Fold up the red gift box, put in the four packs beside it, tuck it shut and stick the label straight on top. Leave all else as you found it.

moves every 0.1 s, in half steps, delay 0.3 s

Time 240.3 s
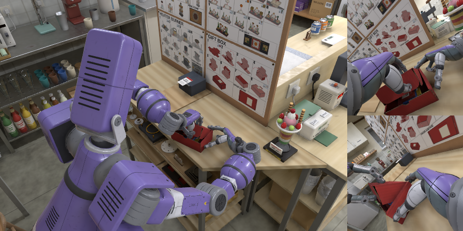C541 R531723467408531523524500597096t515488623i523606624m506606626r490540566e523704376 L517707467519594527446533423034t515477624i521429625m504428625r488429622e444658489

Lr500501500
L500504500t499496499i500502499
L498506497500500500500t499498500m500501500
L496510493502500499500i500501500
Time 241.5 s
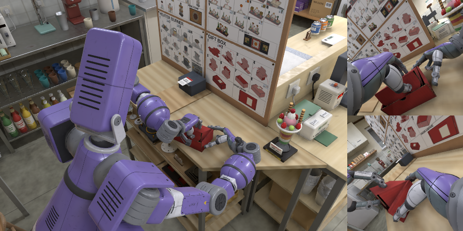C541 R531723467408531523524500597096t515488623i523606624m506606626r490540566e523704376 L516711465524591534448542425034t515478625i521430625m504429625r488431622e446661487

L491512489485500511500t500501500i501499500r500498500
L493506492476500518500t500503500i500498500m500498500r500497500
L497504495469500522500t500503500i500497500m500498500r500496500e484484512
L497506495469500522500t500506500i500494500m500495500r500493500
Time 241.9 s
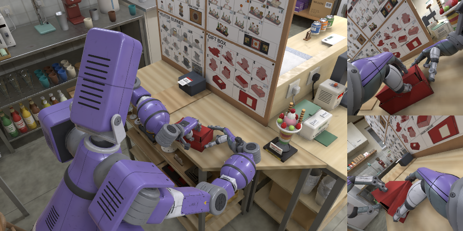C541 R531723467408531523524500597096t515488623i523606624m506606626r490540566e523704376 L515714463522592531447538424035t515479624i522429625m504428626r488430622e446663487

L497512495473500517500i499494500m500494499r500493500
L497518495480500514500
L498514497486500508500
Lt501500500m501500500
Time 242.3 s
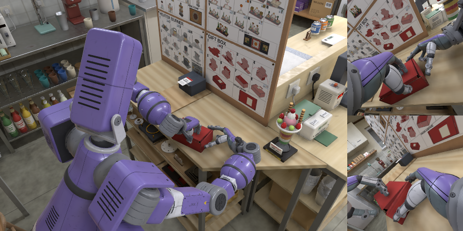C541 R531723467408531523524500597096t515488623i523606624m506606626r490540566e523704376 L514716461508599511443514419047t514484624i522423625m504422625r488423622e443662489

Lm500501500
hold
Lm500501500
Li501502500m500501501
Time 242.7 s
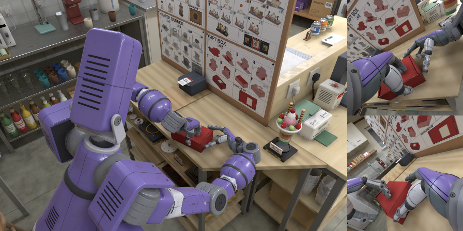C541 R531723467408531523524500597096t515488623i523606624m506606626r490540566e523704376 L514717460505600506443507418049t515485624i521421625m504421625r488421622e442662489

hold
Lm500501501
R503498498 L500500500
R520486491 L498476501m500501500
R539468483 L494448506502502499500i499500500m500502500
R545444475503496496500 L476438527508508493500m500501500e455462523
R542430469503494489500e539466483 L451448548515518487500i500499500e413466533
R534440479504488479500 L433460565520524482500m500499500e374478537
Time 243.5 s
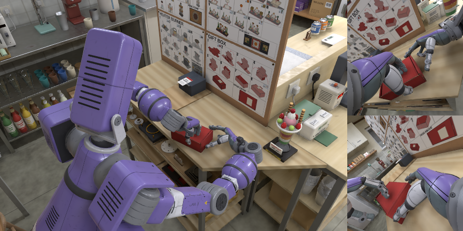C541 R535720465408531523524500597096t515488623i523606624m506606626r490540566e525702376 L513712461505600506443507419048t515485624i521422625m504422625r488421622e441660490

R522464490508484473500 L429470570521524481500e355488529
R517480497510480469500 L433476568520522482500
R513484499509480467500 L444480555516520484500
R513486499508480466500 L460484539512514489500
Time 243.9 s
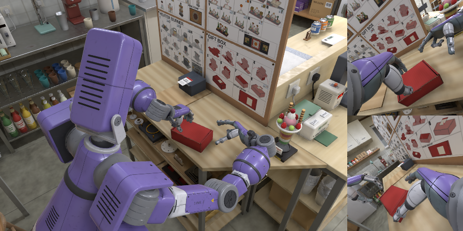C541 R543709460411542517516493599096t515488623i523606624m506606626r490540566e532694375 L501703473518597517433525430049t515485624i521422625m504422626r488421622e418655496

R512490500508480466500 L474492524508508493500
R513492502509480467500 L488498511
R511492503509480467500 L496500505500502500500
R511492503509480467500 L501500502
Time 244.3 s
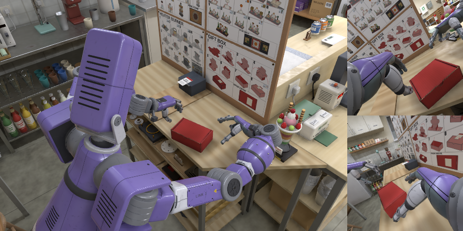C541 R546707460422562508499485599096t515488623i523606624m506606626r490540566e535685380 L493699482528593524429537440049t515485624i521422625m504422626r488421622e397655495

R510492501511480466500
R509494500509482467500
R509494500508482466500 L500500500
R510494501508482466500
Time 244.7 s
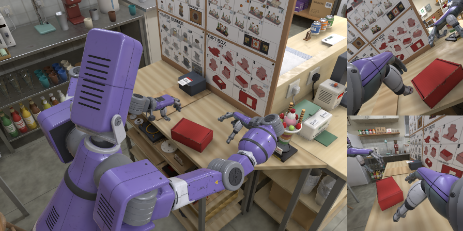C541 R549706460438578503481480596096t515488623i523606624m506606626r490540566e536679383 L492699483529593524428537441049t515485624i521422625m504422626r488421622e395655495

R508494502509480467500
R507496501510480469500
R507496501509480467500
R509496500509482467500
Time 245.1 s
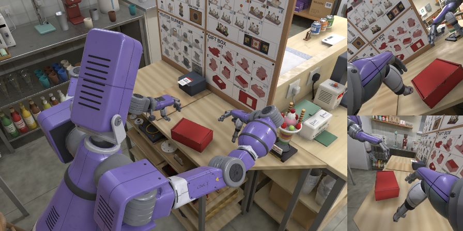C541 R551705460458591502463481591096t515488623i523606624m506606626r490540566e536676384 L492699483529593523428537441049t515485624i521422625m504422626r488421622e395655495

R509494500509482467500
R507496501508482470500
R504496500507484475500
R504498500505490484500
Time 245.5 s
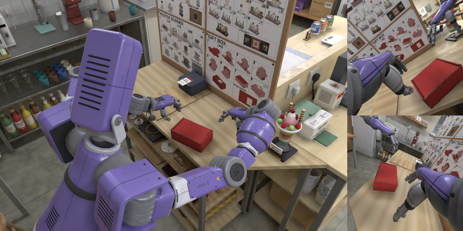C541 R554704460481598504447486583096t515488623i523606624m506606626r490540566e537676383 L492699483529593523428537441049t515485624i521422625m504422626r488421622e395655495

R503500498503494489500
hold
R500500500
hold
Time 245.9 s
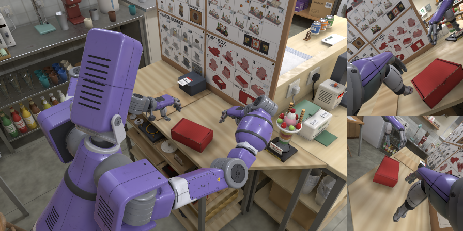C541 R555704460494600507438491578096t515488623i523606624m506606626r490540566e538676381 L492699483529593523428537441049t515485624i521422625m504422626r488421622e395655495

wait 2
Lt500501500i500499500m500501499
Lt499506501i498492502m500511495r500506498
Lt499516501i496482501m501526480r500523488
Lt500523499i495478499m502531462r502538464
Lt501520498i496482497m502521458r503531456
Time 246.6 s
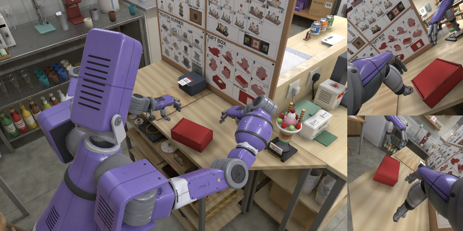C541 R555704460494600507438491578096t515488623i523606624m506606626r490540566e538676381 L492699483529593523428537441049t515485625i521421625m504423625r488421622e395655495

Lm501508472r502513460
Lm500501489r500500482
Lm500501496r500501493
Lr500500497
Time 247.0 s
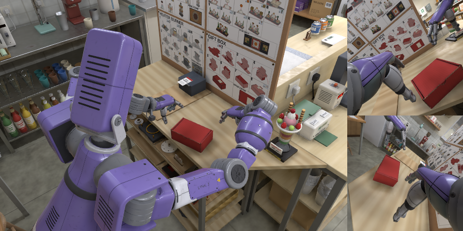C541 R555704460494600507438491578096t515488623i523606624m506606626r490540566e538676381 L492699483529593523428537441069t515510624i516396624m506456582r490460581e395655495

hold
hold
Rt509505502i501504499m500501500
Rt540529500i501514493m500510498r500499510
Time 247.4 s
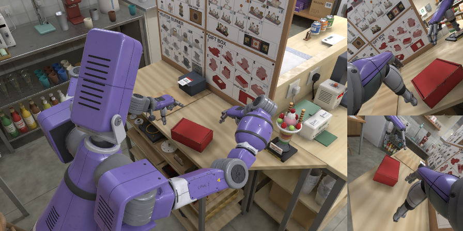C541 R555704460494600507438491578096t515488623i523606624m506606626r490540566e538676381 L492699483529593523428537441071t515512623i516396624m506457575r490460567e395655495

Rt558560485i502528482m499523495r498512538
Rt547583465i503532476m498534487r495557552
Rt506586453i502523481m498534479r493598524
Rt484559464i501511489r495585496
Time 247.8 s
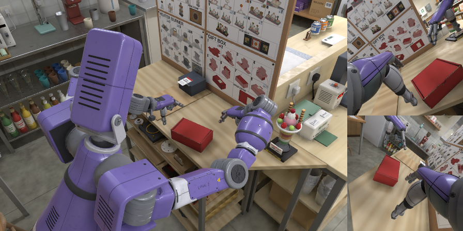C541 R555704460494600507438491578095t542503625i524613621m506613625r490539573e538676381 L492699483529593523428537441071t515512623i516396624m506457575r490460566e395655495

Rt485527482i501505494m500510491
Rt490507497i501501499m500500501r500510492
Rt495496508i502493506m500470520r501486509
Rt489489515i502483513m500413514r504435515
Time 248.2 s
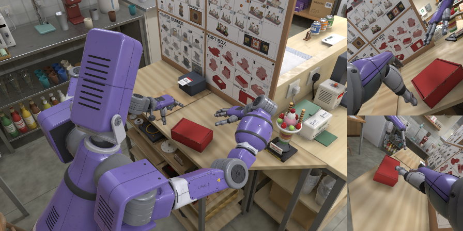C541 R555704460494600507438491578031t565598577i526638604m504651604r483634608e538676381 L492699483529593523428537441071t515512623i516396624m506457575r490460566e395655495

Rt482482516i502482512m501395471r507403481
Rt476483511i501482509m501426440r506421448
Rt483490504i501490504m501475448r504465446
Rt491494501i500494501
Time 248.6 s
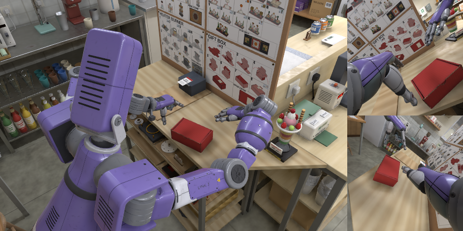C541 R555704460494600507438491578000t554593587i528623615m504588626r485594621e538676381 L492699483529593523428537441071t515512623i516396624m506457575r490460566e395655495

Rt499498500i501502498m500501494r500500492
Rt500498500r500501495
Rr500502495
Rt500499500
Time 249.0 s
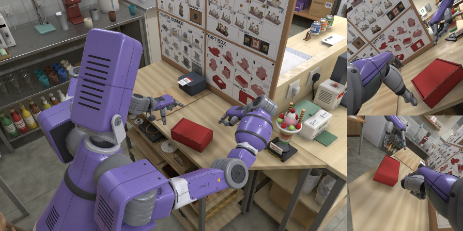C541 R555704460494600507438491578000t533580594i528607623m506540565r491536564e538676381 L492699483529593523428537441071t515512623i516396624m506457575r490460566e395655495

Rt499499500
hold
hold
hold
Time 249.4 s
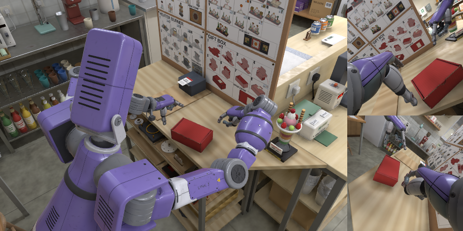C541 R555704460494600507438491578000t533578594i529610621m505540564r490538558e538676381 L492699483529593523428537441071t515512623i516396624m506457575r490460566e395655495

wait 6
L490502540509500488500t500493501i500502500
L480504582517502477500t500488501i500508501
L470506602519502473500t499485501i499512501
L470504602519502473500t499487500i499508499
L473506603521502472500t500487500
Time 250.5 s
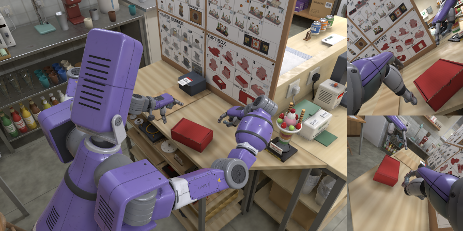C541 R556704460494600507438491578000t532578594i529610621m505540564r490538558e538676381 L491699491536589529431546444061t516505624i516402626m506457575r490460566e387657493

L475506602522502474500t500486500i500506499
L473508603522502474500t500487500i500511500
L473506603521504472500t500489500i500513500
L474506600521504472500t500491500i500512500e500504500
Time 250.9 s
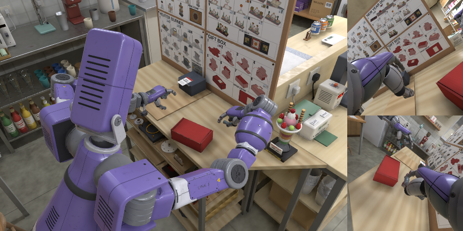C541 R555704460494600507438491578000t532578594i529610621m505540564r490538558e538676381 L486700513552575540441566453039t515488624i515411625m506457575r490460566e374659488

L475508599519502473500t500492500i500512500
L485510596519502476500t500500499i500504500
L496522592516502480500t501485496i502517496m500500498r500500498
L522530575512502484500t500498500i500504500m500499500r500500499
